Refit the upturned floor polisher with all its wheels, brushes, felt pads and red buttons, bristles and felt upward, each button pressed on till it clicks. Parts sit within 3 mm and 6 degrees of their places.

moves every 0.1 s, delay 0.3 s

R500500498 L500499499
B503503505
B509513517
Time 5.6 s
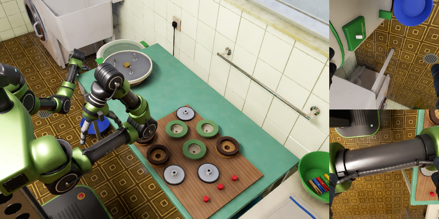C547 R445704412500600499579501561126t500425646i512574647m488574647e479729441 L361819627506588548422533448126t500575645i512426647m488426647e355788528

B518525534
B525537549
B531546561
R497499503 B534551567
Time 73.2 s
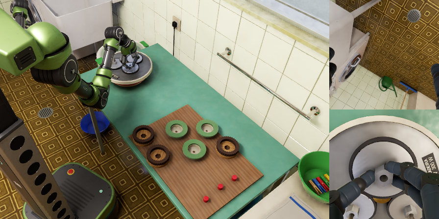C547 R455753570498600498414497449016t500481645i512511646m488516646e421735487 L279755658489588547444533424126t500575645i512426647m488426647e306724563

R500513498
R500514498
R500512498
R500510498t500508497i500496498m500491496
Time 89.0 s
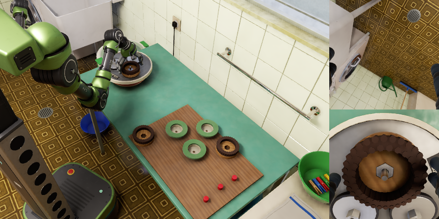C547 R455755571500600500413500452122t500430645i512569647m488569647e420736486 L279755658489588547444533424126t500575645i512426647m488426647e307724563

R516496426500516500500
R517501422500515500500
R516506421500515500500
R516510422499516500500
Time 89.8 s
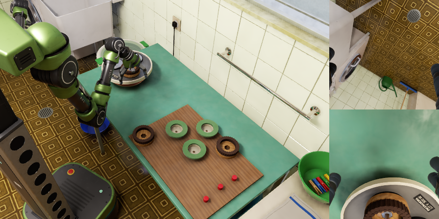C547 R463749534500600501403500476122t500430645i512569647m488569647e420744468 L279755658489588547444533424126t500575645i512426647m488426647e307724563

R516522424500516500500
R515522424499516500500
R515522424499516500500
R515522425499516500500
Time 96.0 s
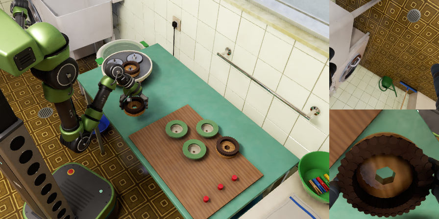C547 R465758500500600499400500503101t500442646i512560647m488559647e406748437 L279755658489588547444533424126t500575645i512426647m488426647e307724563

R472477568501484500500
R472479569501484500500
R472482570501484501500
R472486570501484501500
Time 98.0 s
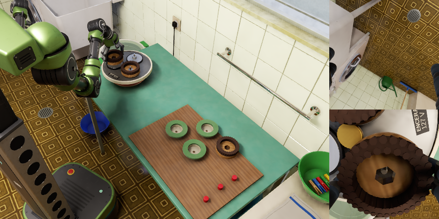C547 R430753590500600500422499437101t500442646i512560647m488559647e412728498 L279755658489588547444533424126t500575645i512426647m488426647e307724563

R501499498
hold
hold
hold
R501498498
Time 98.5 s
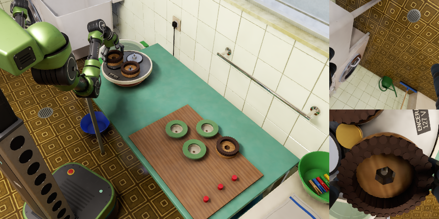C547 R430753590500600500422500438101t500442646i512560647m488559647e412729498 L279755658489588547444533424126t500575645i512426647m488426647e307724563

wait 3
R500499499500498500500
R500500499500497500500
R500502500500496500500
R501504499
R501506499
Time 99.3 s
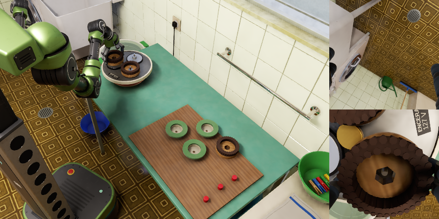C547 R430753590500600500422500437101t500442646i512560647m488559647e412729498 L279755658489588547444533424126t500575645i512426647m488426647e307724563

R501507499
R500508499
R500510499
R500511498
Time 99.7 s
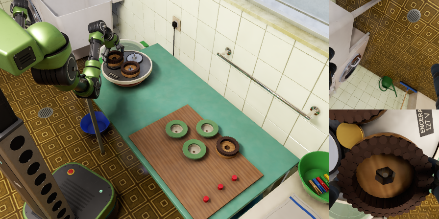C547 R430755590500600500424500435101t500442646i512560647m488559647e412729497 L279755658489588547444533424126t500575645i512426647m488426647e307724563

R500510498
R500507498
hold
hold
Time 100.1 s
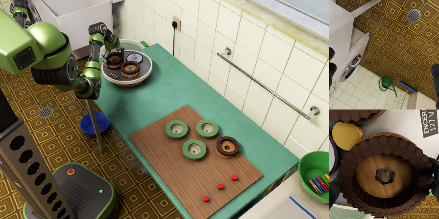C547 R430758590500600500424500435101t500442646i512560647m488559647e412730497 L279755658489588547444533424126t500575645i512426647m488426647e307724563

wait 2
Rt500512501i500490501m500490501
Rt500499500i500500501m500500501
Rt500499500i500501500m500502500
Rt500497500i500502500m500503500
Rt500497500i500503500m500503500
Rt500490500i500508500m500507500
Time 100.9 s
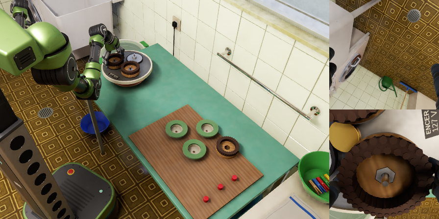C547 R430759590500600500424500435103t500441645i512562647m488561647e412730496 L279755658489588547444533424126t500575645i512426647m488426647e307724563

hold
Ri500503500
Rt500498500
hold
R500496499
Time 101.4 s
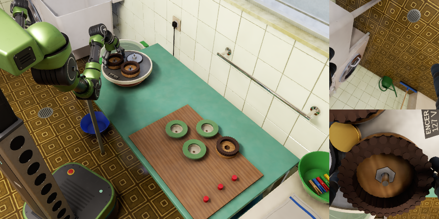C547 R430759590500600500424500435119t500432645i512569647m488568647e412730496 L279755658489588547444533424126t500575645i512426647m488426647e307724563

R500490499
R501478498
R503464496
R513461486500502500500
R528469472500508500500
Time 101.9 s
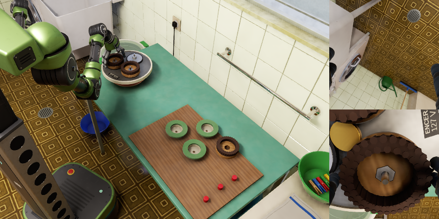C547 R430758590500600500424500435122t500430645i512569647m488569647e412730496 L279755658489588547444533424126t500575645i512426647m488426647e307724563

R542482458500513500500
R552492449500516500500
R556497445500517500500
R557498444500517500500
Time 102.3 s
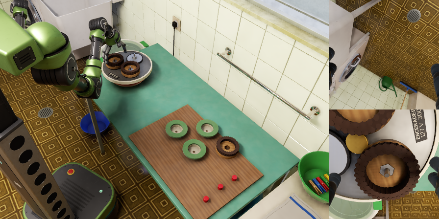C547 R435748586500600500422500438122t500430645i512569647m488569647e413729497 L278755658489588547444533424126t500575645i512426647m488426647e307724563

R557499443499517500500
R557500443499517500500
R558501443499517500500
R558501443500516500500
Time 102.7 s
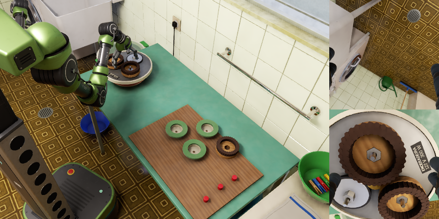C547 R451747570500600501412500452122t500430645i512569647m488569647e419734489 L279755658489588547444533424126t500575645i512426647m488426647e307724563

R557503444500516500500
R555504446500516499500
R554506447499517499500
R555508446499518499500
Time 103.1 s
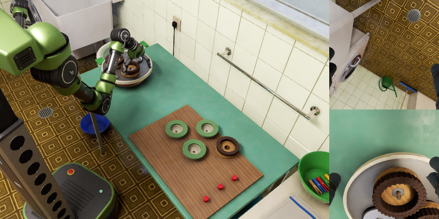C547 R469747553499600501405500468122t500430645i512569647m488569647e424738481 L279755658489588547444533424126t500575645i512426647m488426647e306724563

R556510445499518500500
R557511444500518500500
R557512444500518500500
R557512444500518499500
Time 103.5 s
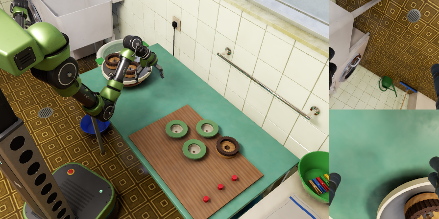C547 R486749537500600500401500486122t500430645i512569647m488569647e429740474 L279755658489588547444533424126t500575645i512426647m488426647e306724563

R557512444500517499500
R557511444500517499500
R557511444500517500500
R557511444499517500500
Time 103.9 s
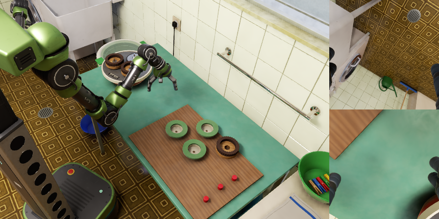C547 R503753520499600501400499505122t500430645i512569647m488569647e434741468 L279755658489588547444533424126t500575645i512426647m488426647e306724563

R557511444499517500500
R557512443499517499500
R557511444500518499500
R556512444500518499500
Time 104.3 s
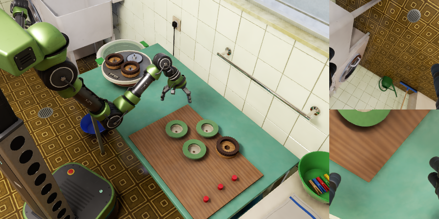C547 R520756504499600501403499523122t500430645i512569647m488569647e440740463 L279755658489588547444533424126t500575645i512426647m488426647e306724563

R556511444500518499500
R556511444500517500500
R557511444500517499500
R557511444500517499500
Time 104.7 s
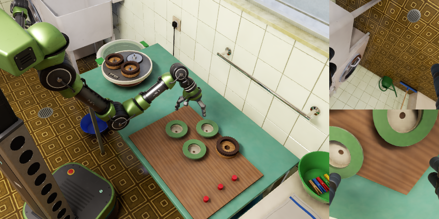C547 R538760487499600500409499540122t500430645i512569647m488569647e448737460 L279755658489588547444533424126t500575645i512426647m488426647e306724563

R556511444499517499500
R556511444499517499500
R554510446500517499500
R551509449500516499500
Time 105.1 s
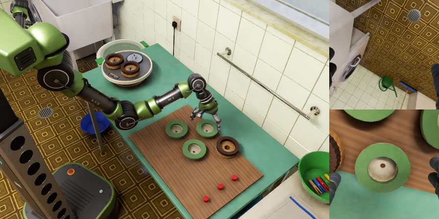C547 R555764470499600501417499556122t500430645i512569647m488569647e459732456 L279755658489588547444533424126t500575645i512426647m488426647e306724563

R543508457500513499500
R532505467500510499500
R520503479
R510501489
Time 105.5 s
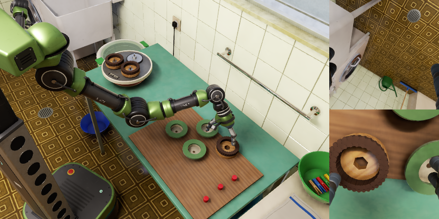C547 R571767454499600501429499570122t500430645i512569647m488569647e473722452 L279755658489588547444533424126t500575645i512426647m488426647e306724563

hold
R501499498500501500500
hold
hold
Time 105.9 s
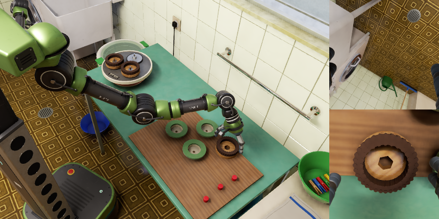C547 R578769447500600501433500575122t500430645i512569647m488569647e481714449 L279755658489588547444533424126t500575645i512426647m488426647e306724563

hold
hold
hold
R498499500
R497499501
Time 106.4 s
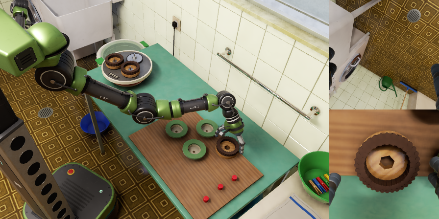C547 R579769447500600500434499575122t500430645i512569647m488569647e481714449 L279755658489588547444533424126t500575645i512426647m488426647e306724563

hold
hold
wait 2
R499505500
R499512500t500502500i500498500m500498500
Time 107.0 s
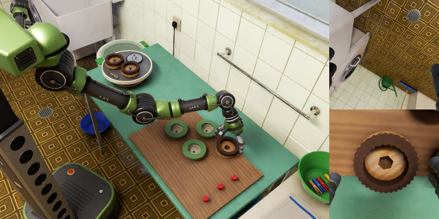C547 R578769447500600500434499575122t500430645i512569647m488569647e481714449 L279755658489588547444533424126t500575645i512426647m488426647e306724563

R499524501t500506502i500496501m500496501
R500531501t500503500i500498500m500497500
R500531501t500504500i500496500m500496500
R500525501
R499516500t500503499i500497499m500496499
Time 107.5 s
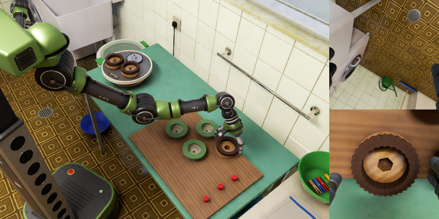C547 R578772448500600500434499575118t500432646i512567647m488567647e481714450 L279755658489588547444533424126t500575645i512426647m488426647e306724563

Rt500504500i500497500m500496500
Rt500504500i500496500m500496500
Rt500505500i500495500m500495500
Rt500499500i500500499
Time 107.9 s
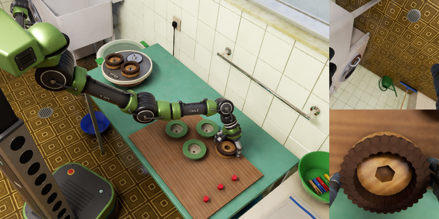C547 R578780448499600500434499575110t500436646i512563647m488563647e482713450 L279755658489588547444533424126t500575645i512426647m488426647e306724563

Rt500504501i500498501m500498501
Rt500514502i500491502m500492502
Rt500524501i500483502m500485502
Rt500525500i500481501m500481501
R499498500i500480501m500480501
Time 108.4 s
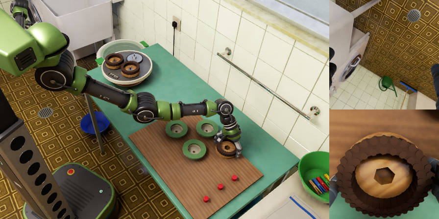C547 R578781448500600500434499575104t500439646i512561647m488559647e482713450 L279755658489588547444533424126t500575645i512426647m488426647e306724563

R499494500i500479501m500479501
R499488500
R499477499
R499469499
R499468499
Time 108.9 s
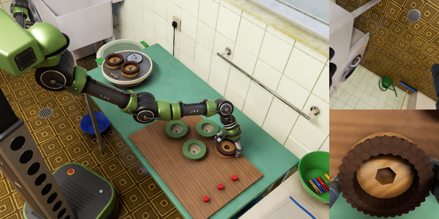C547 R578781448500600501434499575100t500442646i512560647m488559647e482713450 L279755658489588547444533424126t500575645i512426647m488426647e306724563

R499473499
hold
R499490500
hold
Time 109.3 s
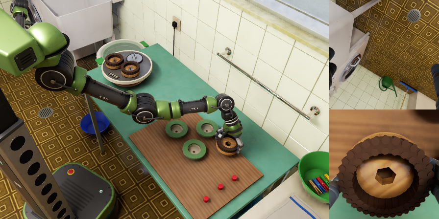C547 R578773448500600501434500575100t500442645i512560647m488559647e481714450 L279755658489588547444533424126t500575645i512426647m488426647e306724563

R499497500
hold
hold
R495497504499499500500
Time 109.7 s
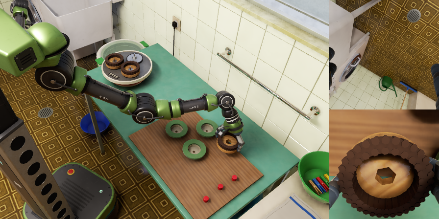C547 R578770448500600500434499575100t500442645i512560647m488559647e481714450 L279755658489588547444533424126t500575645i512426647m488426647e306724563

R490495510
R481493522500497500500
R472491533500496500500
R463489545500495500500
R456487554500494500500
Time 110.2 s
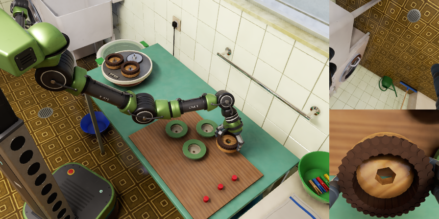C547 R577769449500600500433500575100t500442645i512560647m488559647e480715450 L279755658489588547444533424126t500575645i512426647m488426647e306724563

R453487559500494500500
R451487560500493500500
R451487561500493500500
R450487561501493501500
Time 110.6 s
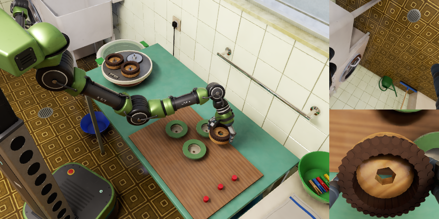C547 R570767459500600500431500572100t500442645i512560647m488559647e472722455 L279755658489588547444533424126t500575645i512426647m488426647e306724563

R450487561501493501500
R450487560501493501500
R451487560500493500500
R451487561500494500500
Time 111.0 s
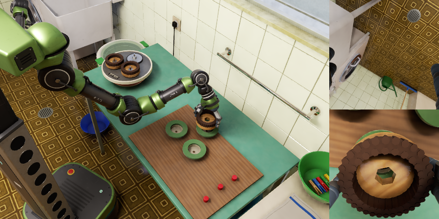C547 R554763480501600499425501566100t500442645i512560647m488559647e462729461 L279755658489588547444533424126t500575645i512426647m488426647e306724563

R451487561500494501500
R451487561500494501500
R451487560501493501500
R451487560501493501500
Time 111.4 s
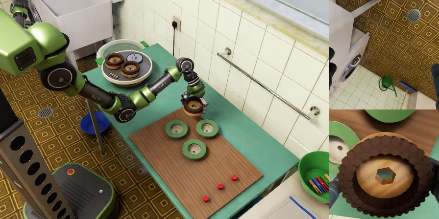C547 R539759499501600500421501561100t500442645i512560647m488559647e455732468 L279755658489588547444533424126t500575645i512426647m488426647e306724563

R451487560501493500500
R451487560500493500500
R451487560500493500500
R452487560500493501500
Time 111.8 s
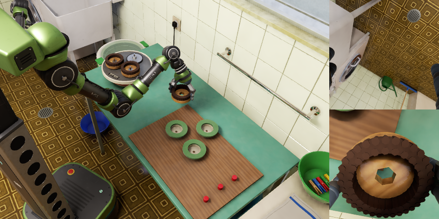C547 R524755517500600500417500555100t500442645i512560647m488559647e449732475 L279755658489588547444533424126t500575645i512426647m488426647e306724563

R451487561500493501500
R452487561501493501500
R451488560501493500500
R451488560501492500500
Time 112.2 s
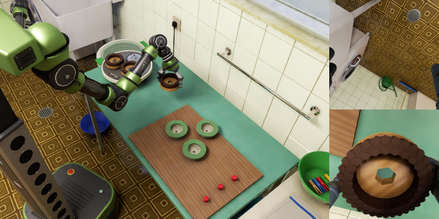C547 R509752536500600499413501549100t500442645i512560647m488559647e444730484 L279755658489588547444533424126t500575645i512426647m488426647e306724563

R451490560500492500500
R451491560500493501500
R451493561500494501500
R451495561501494501500
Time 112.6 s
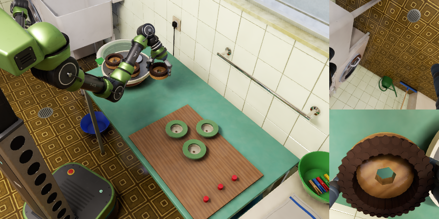C547 R495748555500600500409501542100t500442645i512560647m488559647e439726494 L279755658489588547444533424126t500575645i512426647m488426647e306724563

R451497561501494500500
R451498560501494500500
R451498560501493500500
R453499557501493500500
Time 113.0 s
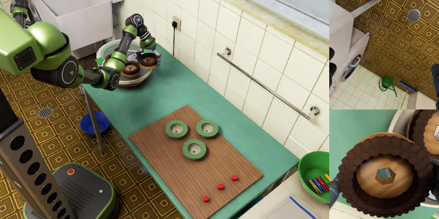C547 R480746574500600499407500536100t500442645i512560647m488559647e434718505 L279755658489588547444533424126t500575645i512426647m488426647e306724563

R462507545
R473516531501496500500
R485522517
R493521507
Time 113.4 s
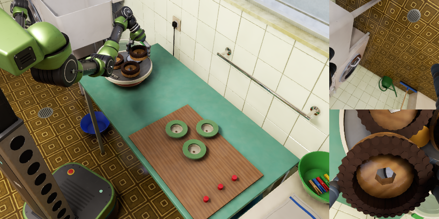C547 R465746593500600499404500529100t500442645i512560647m488559647e428707516 L279755658489588547444533424126t500575645i512426647m488426647e307724563

R498515501
hold
hold
hold
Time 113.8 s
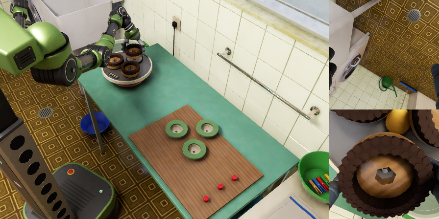C547 R459752602500600499403500526100t500442645i512560647m488559647e425700521 L279755658489588547444533424126t500575645i512426647m488426647e307724563

hold
hold
hold
hold
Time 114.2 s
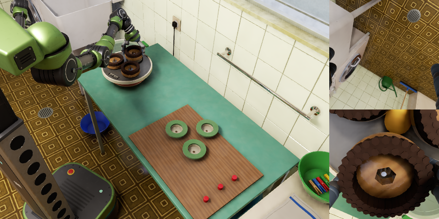C547 R459754602500600500403500526100t500442645i512560647m488559647e425701521 L279755658489588547444533424126t500575645i512426647m488426647e307724563

R501498497
hold
hold
R501499497
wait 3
R500499498500502500500
R500499498500503500500
R500500498500504500500
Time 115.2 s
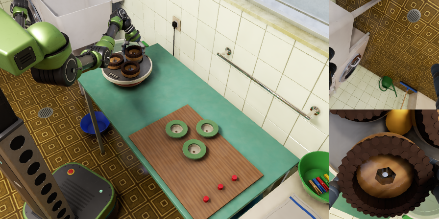C547 R459754602500600500403500526100t500442645i512560647m488559647e425701521 L279755658489588547444533424126t500575645i512426647m488426647e307724563

R500502498500504500500
R500504498
R500506498
R500508498
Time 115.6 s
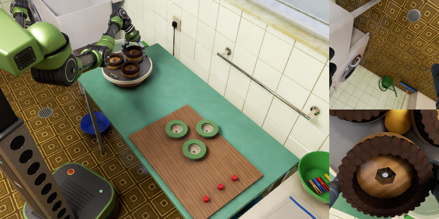C547 R459754602500600500404500529100t500442645i512560647m488559647e425700521 L279755658489588547444533424126t500575645i512426647m488426647e307724563

R500509498
R500510498
R500509498
R500506498
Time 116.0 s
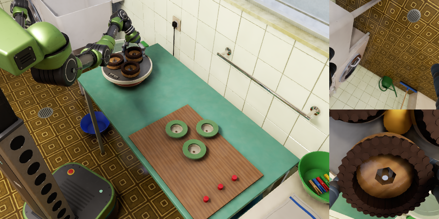C547 R459756602500600500405500530100t500442645i512560647m488559647e425699522 L279755658489588547444533424126t500575645i512426647m488426647e306724563

hold
hold
hold
hold
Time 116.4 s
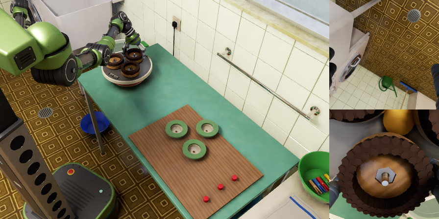C547 R459759602500600500405500530100t500442645i512560647m488559647e425699522 L279755658489588547444533424126t500575645i512426647m488426647e306724563

hold
Rt500512501i500490501m500490501
Rt500501500i500500501m500500501
Rt500499500i500502500m500502500
Rt500497500i500502500m500503500
Rt500496500i500503500m500503500
Rt500490500i500508500m500507500
Rt500491500
Ri500503500
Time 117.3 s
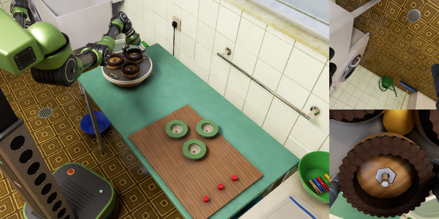C547 R459760602500600500405500530105t500440645i512562647m488562647e425699522 L279755658489588547444533424126t500575645i512426647m488426647e307724563

hold
hold
R500496498
R500491497
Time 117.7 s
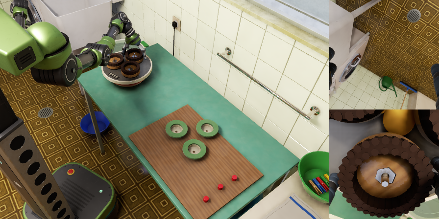C547 R459760602500600500405500530122t500430645i512569647m488569647e425699522 L279755658489588547444533424126t500575645i512426647m488426647e307724563

R500479497i500501500m500501500
R501465495
R507461485500499500500
R516468467500497500500
R524480448500496500500
